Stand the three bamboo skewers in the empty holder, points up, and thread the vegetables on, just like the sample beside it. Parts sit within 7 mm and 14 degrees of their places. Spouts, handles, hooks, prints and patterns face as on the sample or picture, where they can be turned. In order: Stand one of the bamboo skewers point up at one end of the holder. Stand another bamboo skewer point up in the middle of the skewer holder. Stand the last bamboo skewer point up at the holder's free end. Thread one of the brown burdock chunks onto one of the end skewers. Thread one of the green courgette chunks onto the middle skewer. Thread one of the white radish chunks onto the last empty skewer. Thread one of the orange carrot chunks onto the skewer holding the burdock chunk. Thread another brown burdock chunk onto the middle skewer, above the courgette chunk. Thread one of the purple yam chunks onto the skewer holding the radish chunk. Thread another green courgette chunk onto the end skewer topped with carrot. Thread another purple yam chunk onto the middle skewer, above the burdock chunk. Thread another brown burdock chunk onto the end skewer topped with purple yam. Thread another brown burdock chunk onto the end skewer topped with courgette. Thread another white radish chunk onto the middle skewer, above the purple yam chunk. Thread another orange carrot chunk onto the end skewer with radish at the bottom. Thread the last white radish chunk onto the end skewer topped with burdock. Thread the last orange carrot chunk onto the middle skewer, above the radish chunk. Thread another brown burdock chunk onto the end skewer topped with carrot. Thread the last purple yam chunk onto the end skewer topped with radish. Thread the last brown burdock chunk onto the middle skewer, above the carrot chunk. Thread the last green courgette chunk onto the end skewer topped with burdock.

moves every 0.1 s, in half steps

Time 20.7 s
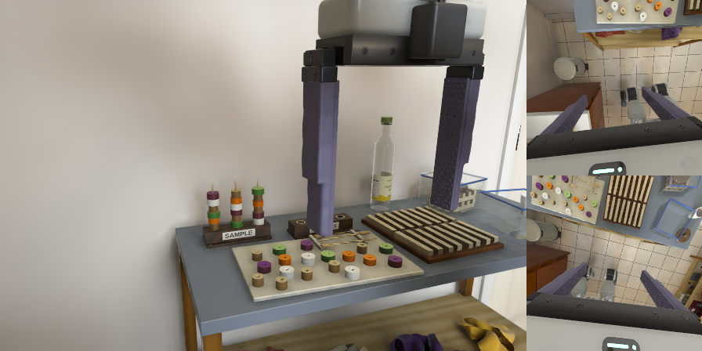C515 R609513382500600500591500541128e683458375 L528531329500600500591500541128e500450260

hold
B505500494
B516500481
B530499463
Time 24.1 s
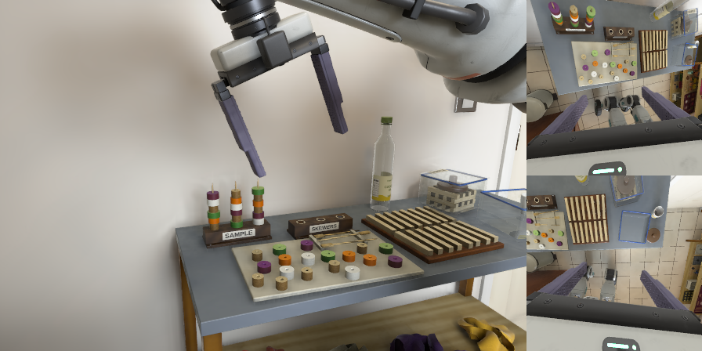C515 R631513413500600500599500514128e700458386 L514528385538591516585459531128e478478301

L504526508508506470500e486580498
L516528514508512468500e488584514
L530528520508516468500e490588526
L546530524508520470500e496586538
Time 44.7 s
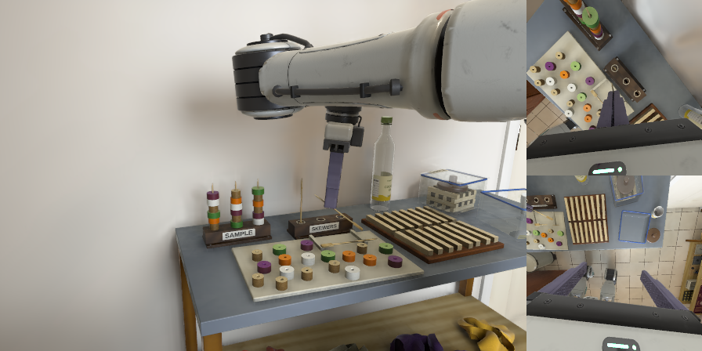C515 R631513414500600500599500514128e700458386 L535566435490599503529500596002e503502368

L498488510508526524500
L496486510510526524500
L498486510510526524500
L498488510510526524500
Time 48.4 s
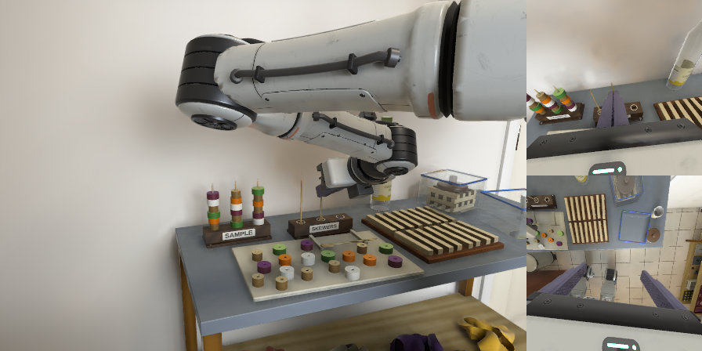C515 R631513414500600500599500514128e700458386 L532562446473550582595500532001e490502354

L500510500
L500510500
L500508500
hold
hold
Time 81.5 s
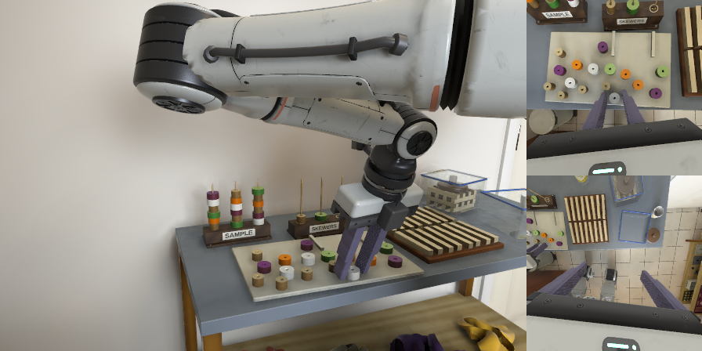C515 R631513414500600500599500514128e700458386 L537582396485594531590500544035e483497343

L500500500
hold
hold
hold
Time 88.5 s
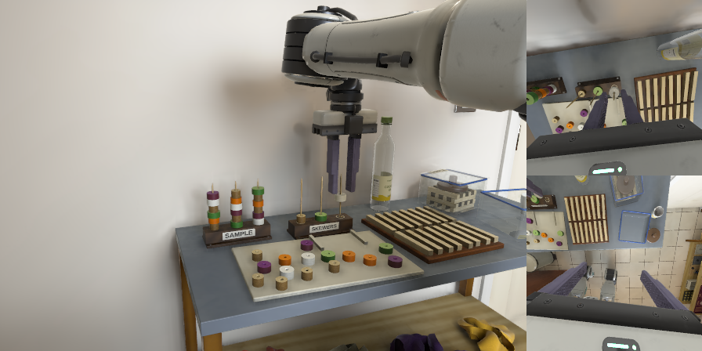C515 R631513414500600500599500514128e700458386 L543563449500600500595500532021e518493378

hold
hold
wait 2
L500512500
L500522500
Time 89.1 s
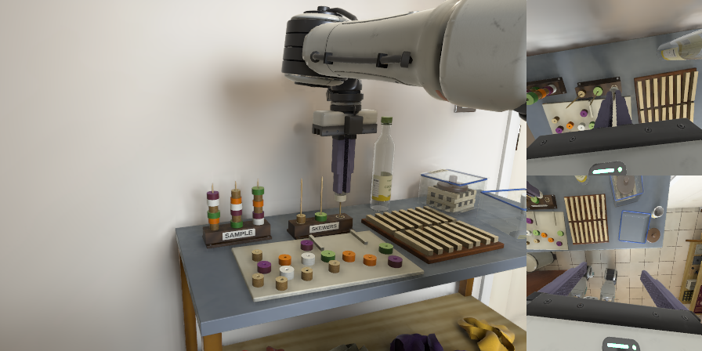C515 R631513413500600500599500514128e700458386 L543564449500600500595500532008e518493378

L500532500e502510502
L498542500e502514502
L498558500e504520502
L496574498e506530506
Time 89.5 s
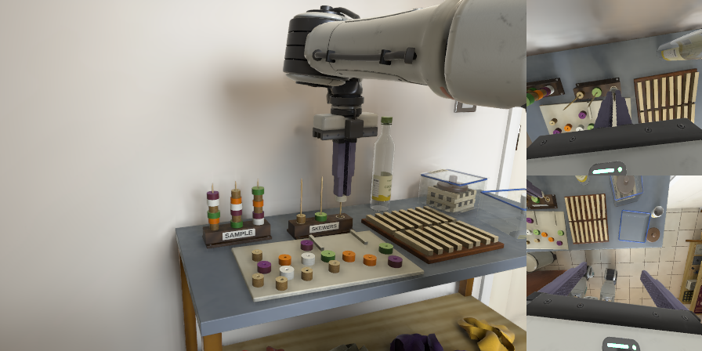C515 R631513413500600501599500514128e700457387 L544565449500600501595499532008e519493378

L496586498
L496588498
L496584500496500500500
L496576500
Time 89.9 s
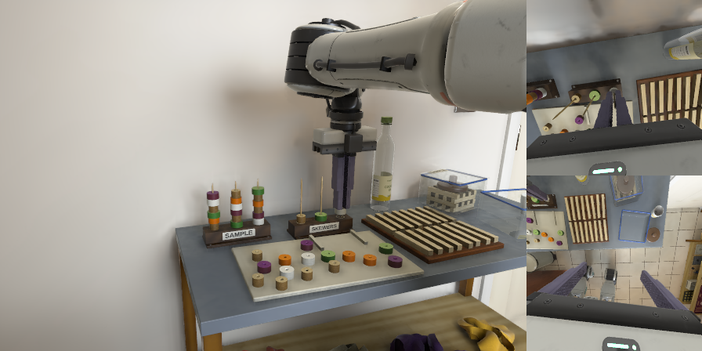C515 R631513413500600501599500514128e700458386 L544573449500600500595500532008e519497379

L496564502
L496554502
hold
hold
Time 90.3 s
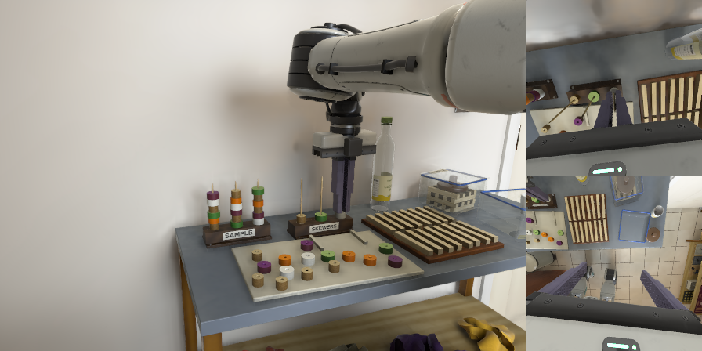C515 R631513413500600501599500514128e700458386 L544574449500600500595500532008e520498379

L498526500500500500508
L498502498
L502496490
L508494478
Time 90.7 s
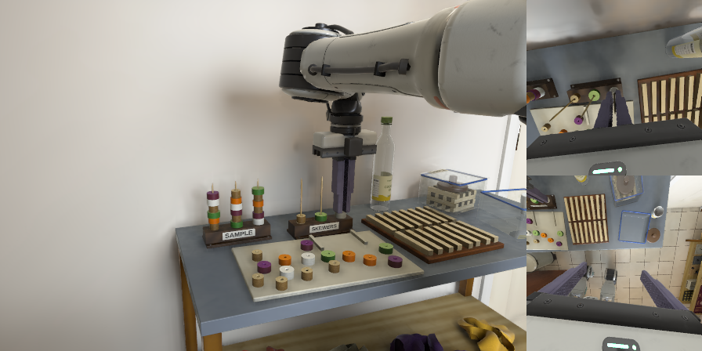C515 R631513414500600500599500514128e700458386 L544574447500600499595500532013e518497378

L512494466
L510498456502498500517
L492500448504494502500e448484466
L470500444508488504500
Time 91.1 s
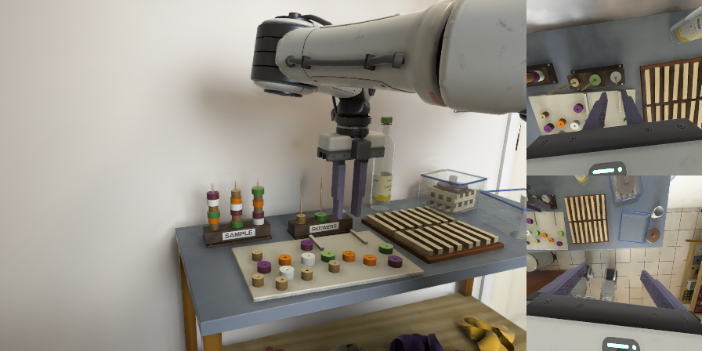C515 R631513414500600500599500514128e700458386 L543573437499600503594500535033e509495373

L450500440514484506500
L434502436516480508500
L428502434516478508500
L426504434516478508500
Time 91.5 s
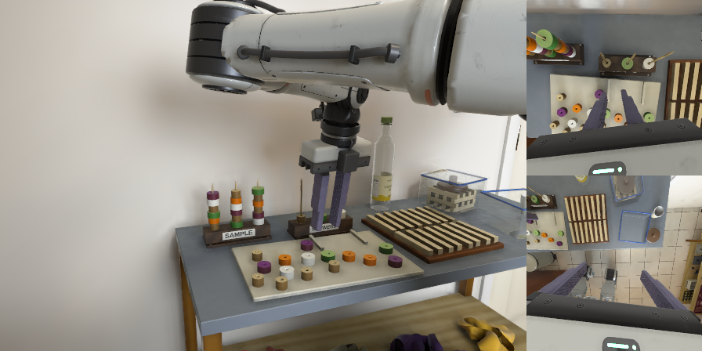C515 R631513414500600500599500514128e700458386 L529573424492599515587500549033e492493357

L426502436516478510500
L428502438514478512500e454498418
L434502442512480510500e466498428
L444502450510484510500
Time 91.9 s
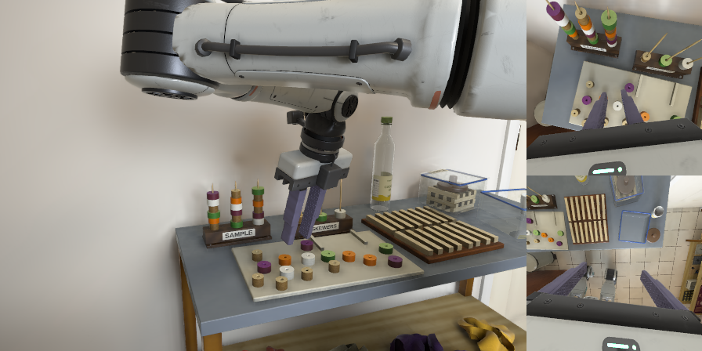C515 R631513414500600500599500514128e700458386 L514573411482595524578500562033e481493339

L460502464508488508500
L476504478504492504500
L488502490
hold
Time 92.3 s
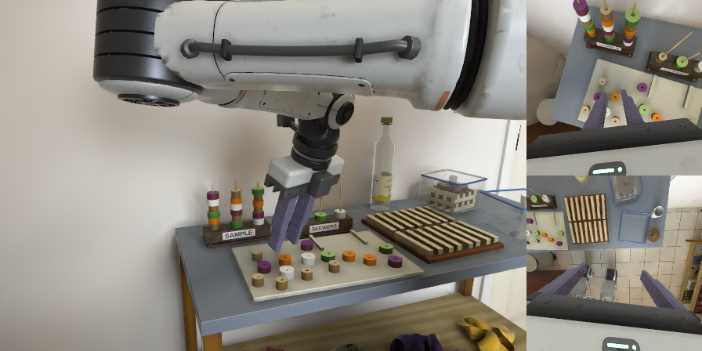C515 R631513414500600500599500514128e700458386 L509574407478594526575500566033e478494332

L500500500500500502500
hold
hold
L500510502
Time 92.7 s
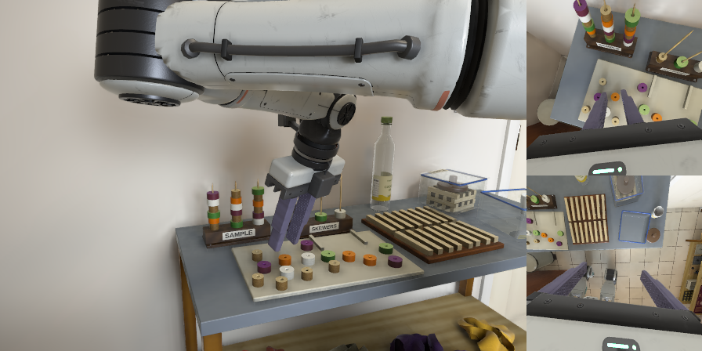C515 R631513414500600500599500514128e700458386 L509574407477594526575500566033e478494332

L500518502
L500528500498500498500
L500532500
L500526500
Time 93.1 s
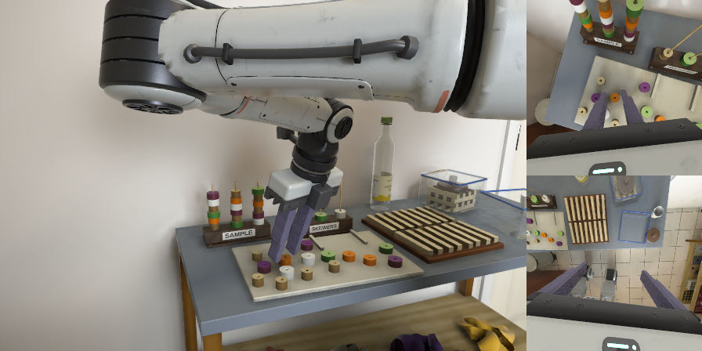C515 R631513414500600500599500514128e700458386 L509580407478594525575500566033e479496333

L500518500
L500510502
L500504500
hold
L500500500500500500483
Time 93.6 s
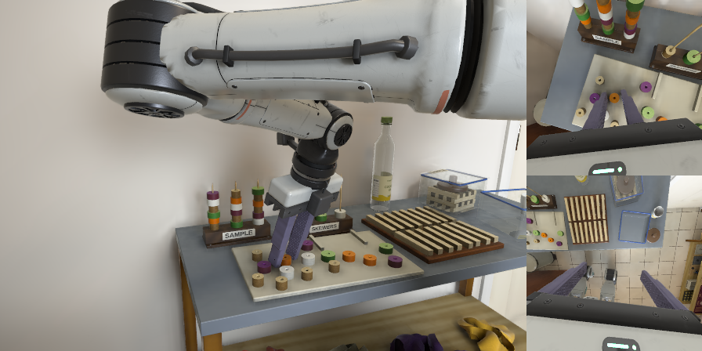C515 R631513414500600500599500514128e700458386 L509582407478594525575500566033e479497334

hold
L500500500
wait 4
L500500500500500500494
hold
hold
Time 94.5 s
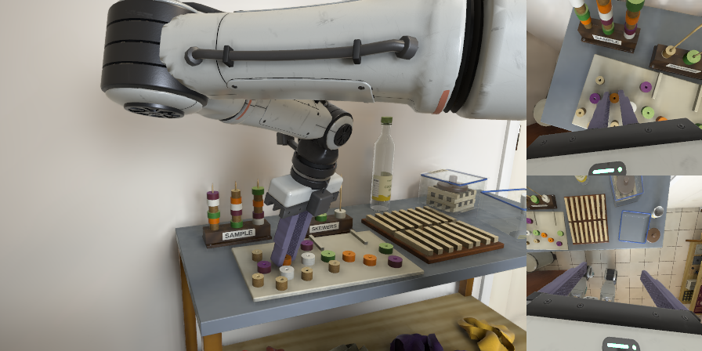C515 R631513414500600500599500514128e700458386 L509582407478594525575500566021e479497334

L500488500500500500490
L500476502
L504464510500504500500
L508456522500508500500
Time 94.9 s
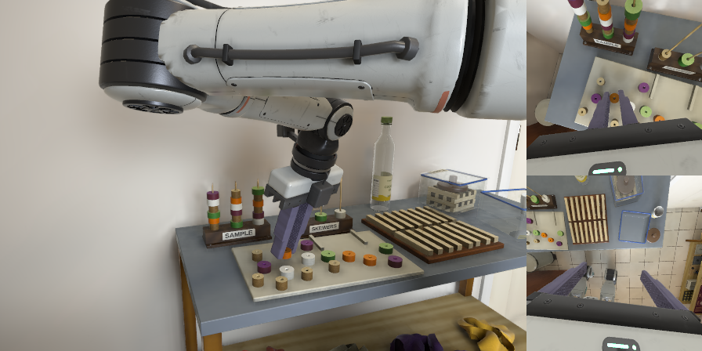C515 R631513413500600500599500514128e700458386 L509577408478594526576500565021e479496333

L512446542500514500500e510474524
L516436562500520500500e514472536
L520430572500524500500e518476542
L522432574500526500500e522478546
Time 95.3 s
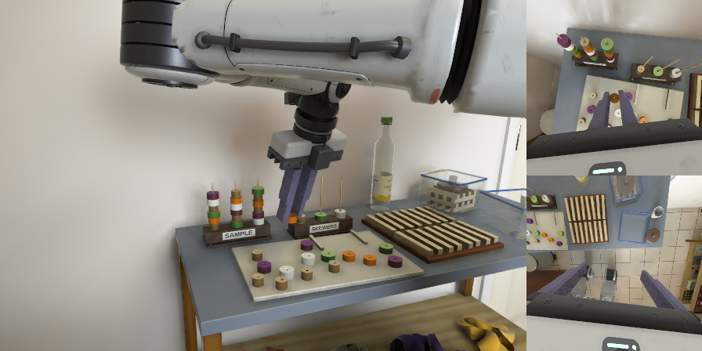C515 R631513414500600500599500514128e700457386 L513564420482594528584500554021e482490340

L522432576502526502500e524472544
L522432576502524500500
L520440572502522500500
L518452564500518500500
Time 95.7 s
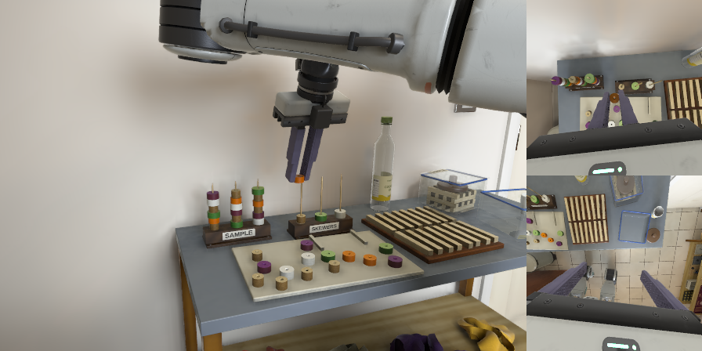C515 R631513414500600500599500514128e700458386 L518550436488594531593500537021e488485350

L514470550502512500500
L510488532
L504498514
L500500504
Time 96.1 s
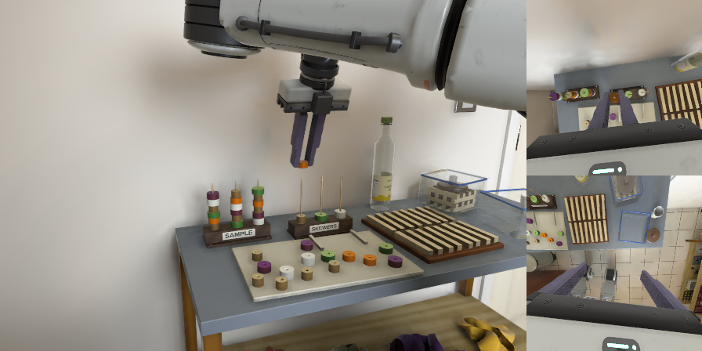C515 R631513414500600500599500514128e700458386 L520545443489594532595500532021e492484355

hold
hold
L500510500
L498520500
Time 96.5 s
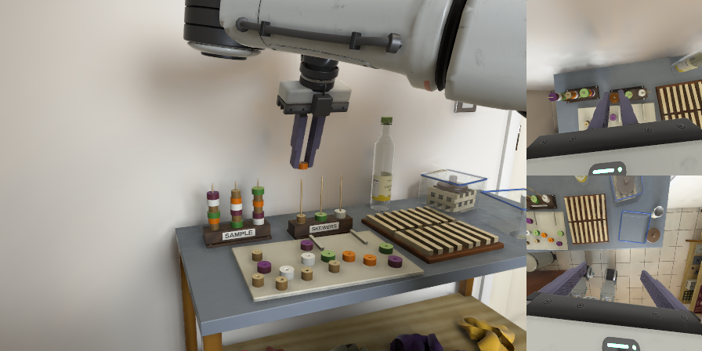C515 R631513414500600500599500514128e700458386 L520547444489594532595500532021e492484356

L498528500
L500532500
L500538500
L500542500
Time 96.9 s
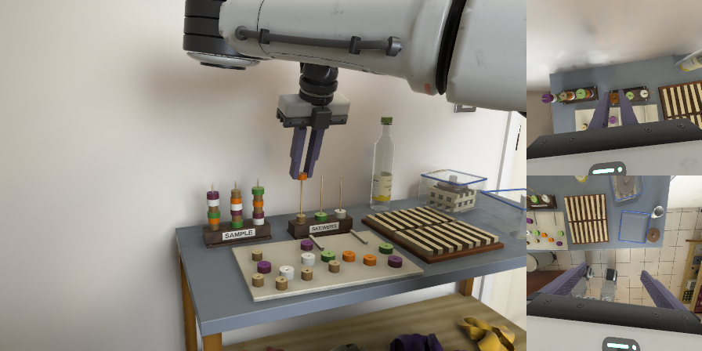C515 R631513413500600500599500514128e700458386 L520552444489594534595499532021e491487356

L500560496e500514502
L498584492
L496594492
L496594490492500500500
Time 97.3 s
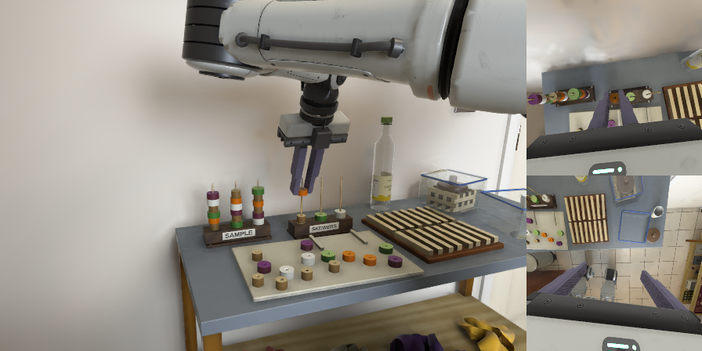C515 R631513413500600500599500514128e700458386 L520562444489593535595499532021e491490356

L496584490
L496574490492500498500
L496564490492500498500
L496556490
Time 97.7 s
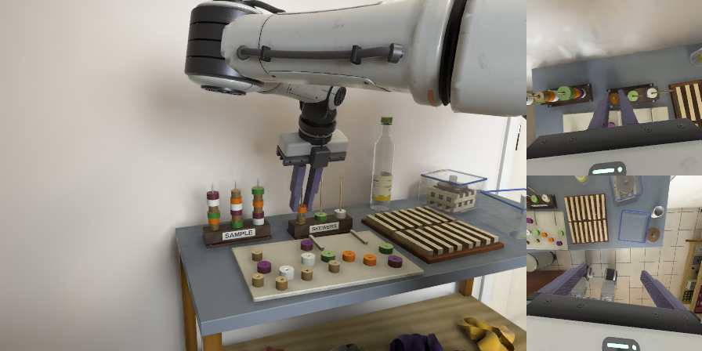C515 R631513413500600500599500514128e700458386 L520571444489594533595499532021e491494357

L496546490492500500500
hold
hold
L498532492
hold
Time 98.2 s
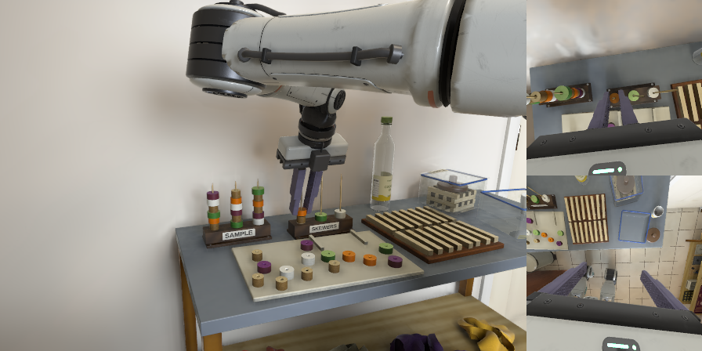C515 R631513413500600500599500514128e700458386 L520572443489594533595500532021e492494357

L498536492
L496540490492500500500
L496542490
L496544490
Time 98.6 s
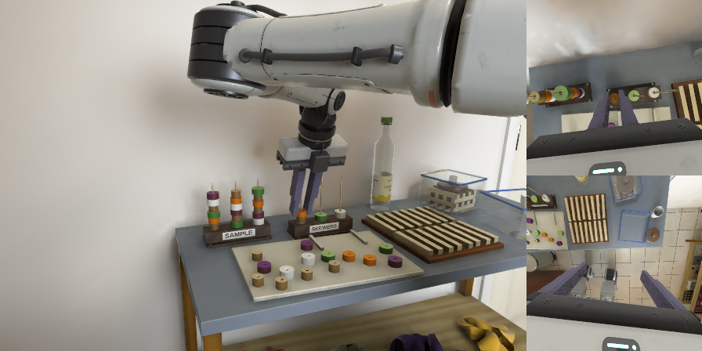C515 R631513413500600500599500514128e700458386 L520572443489594532595500532021e492495357

hold
hold
L498524494496500500500
L498504498498500500511
L500500500
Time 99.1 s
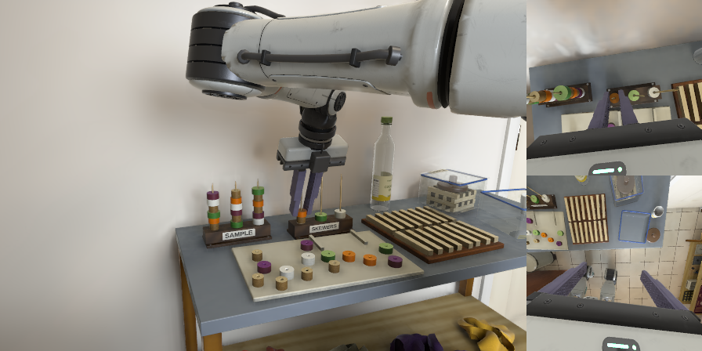C515 R631514413500600500599500514128e700458386 L520573443489594532595500532021e492495357

L500500500500500500500
hold
hold
L504500490e496490494
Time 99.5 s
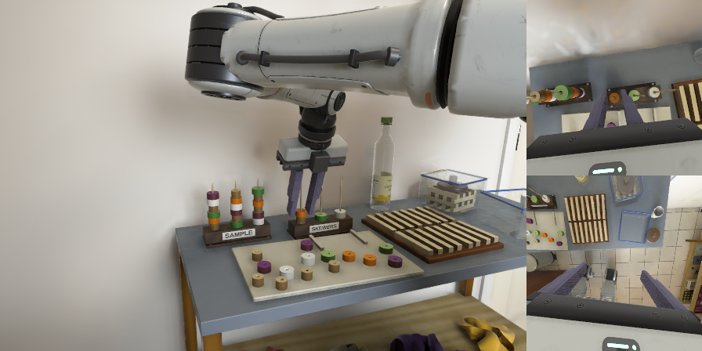C515 R631513414500600500599500514128e700458386 L520573443489594532595500532032e492495357

L508498478
L514498456
L520500434498500500497
L522502418
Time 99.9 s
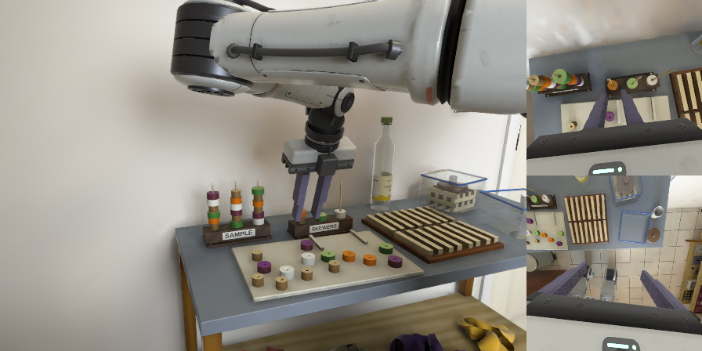C515 R631513414500600500599500514128e700457386 L523572434489594532595500532032e488493352

L524504408
L524506402e474498450
L524506404e476498452
L522506412e482502458
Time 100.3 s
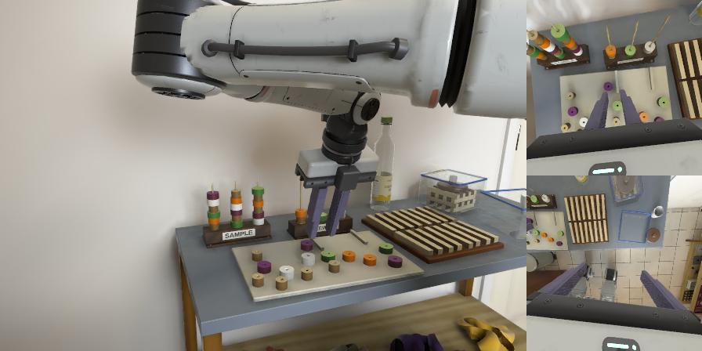C515 R631513414500600500599500514128e700457387 L528573413489594533595500532029e482494341

L518506424
L512506446
L508502468
L504502484
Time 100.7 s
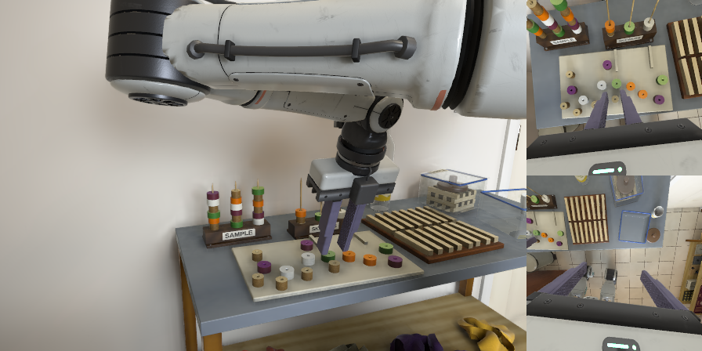C515 R631513413500600500599500514128e700458386 L531574401489594532595500532029e479494335

hold
L500502500
hold
hold
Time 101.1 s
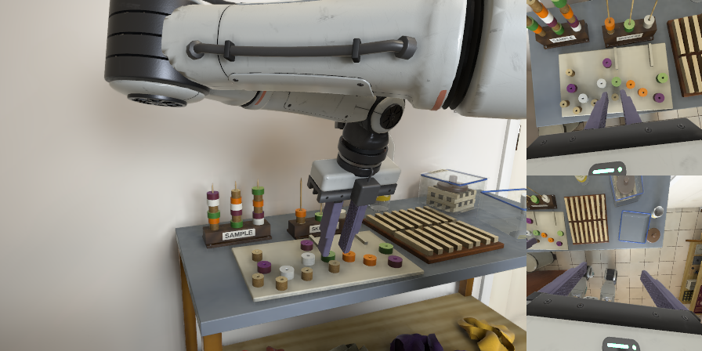C515 R631513414500600500599500514128e700458386 L531574401489594532595500532029e479495335

hold
L500508500502502500500
L500518500
L500526500
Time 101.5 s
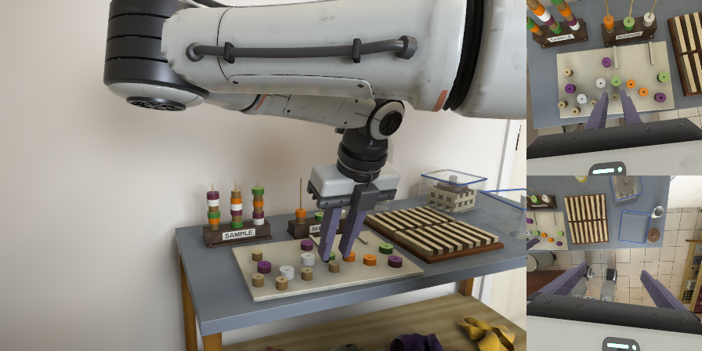C515 R631513413500600500599500514128e700458386 L531576401490594533595500531029e479495335

L500530500
L500526500
L500518500
L500510500
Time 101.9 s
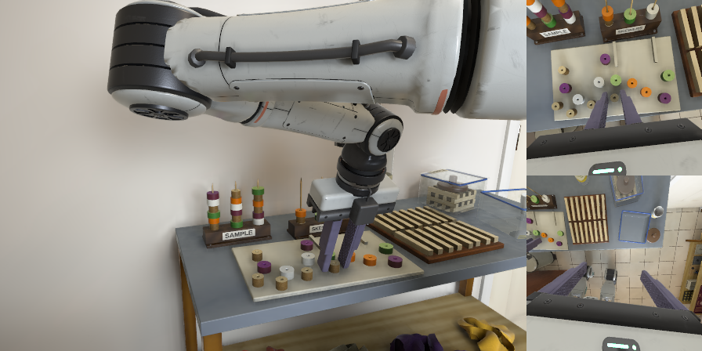C515 R631513414500600500599500514128e700458386 L531581400489594533595500531029e480497336

hold
hold
L500500500500500500485
hold
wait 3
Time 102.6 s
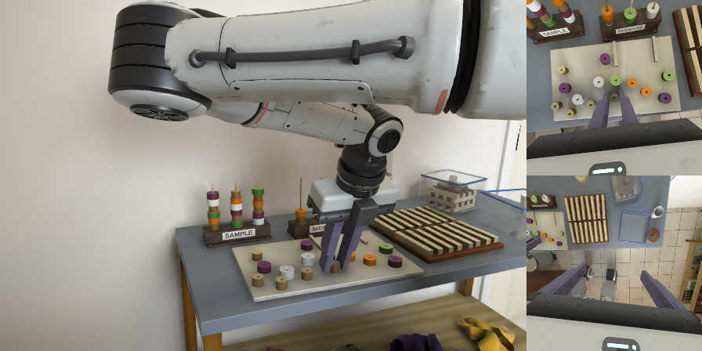C515 R631513414500600500599500514128e700458386 L531582400489594533595500531018e480498336

hold
hold
L500500500500500500496
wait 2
L500490500
L500478502
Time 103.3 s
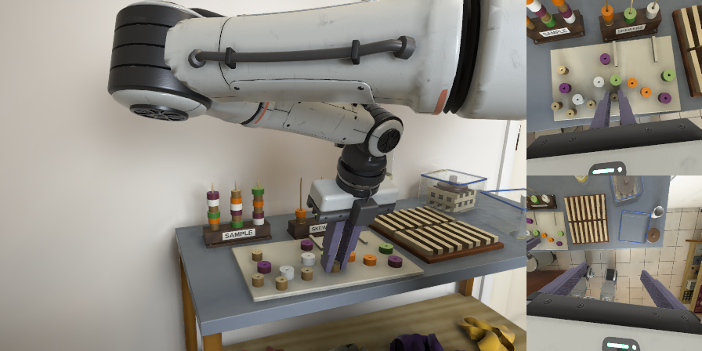C515 R631513414500600500599500514128e700458386 L531581401490594533595500531017e480497335

L500468508
L500462520
L500456542e510476524
L498450562
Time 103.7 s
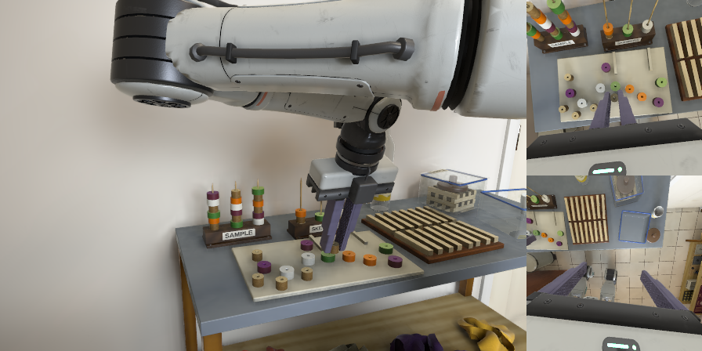C515 R631513413500600500599500514128e700457386 L531573405490594533595500531017e480494337

L500444574
L500444578
L498444580502498502500
L498444582
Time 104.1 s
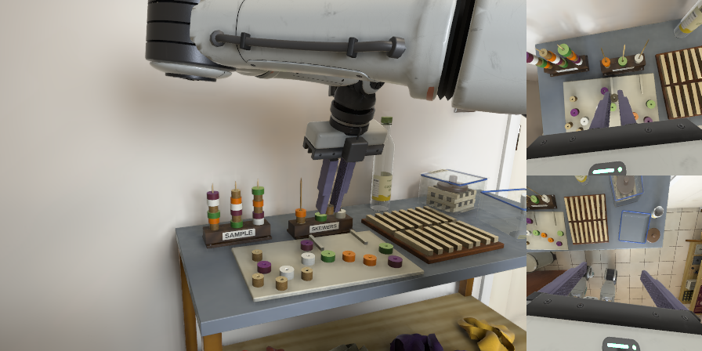C515 R631513414500600500599500514128e700457386 L531561422489594532595500532017e485489347

L500444582e534472548
L500446582
L500454574
L498464566
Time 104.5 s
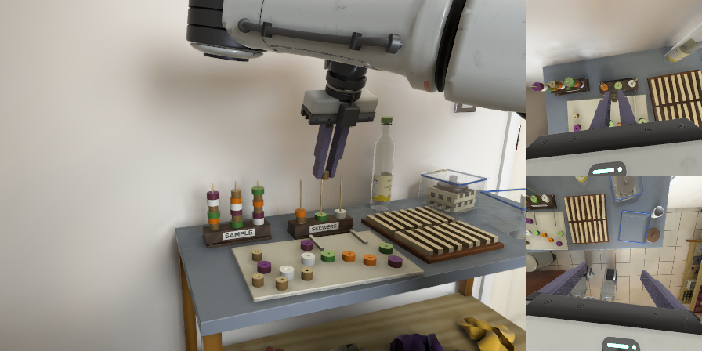C515 R631513414500600500599500514128e700458386 L531549439489594532595500532017e493484357

L498478548
L500490530
L500498514
hold
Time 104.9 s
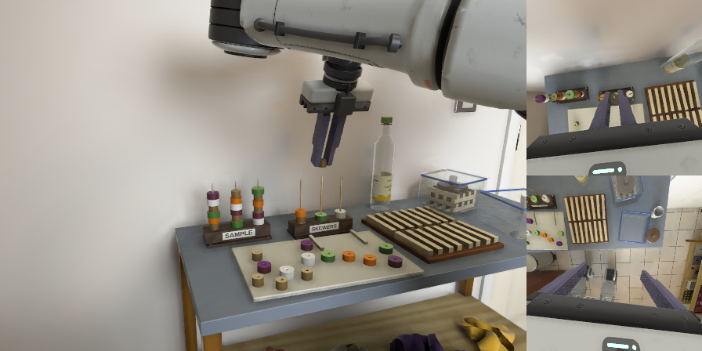C515 R631513414500600500599500514128e700458386 L531546447489594533595500532017e497484362

hold
hold
L500510500
L502520500
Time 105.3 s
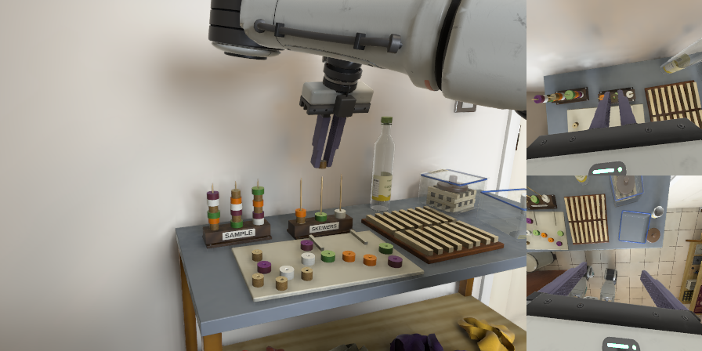C515 R631513413500600500599500514128e700458386 L531548447489594533595500532017e497484362

L502528500
L502530502
L500536500e500508502
L500544500
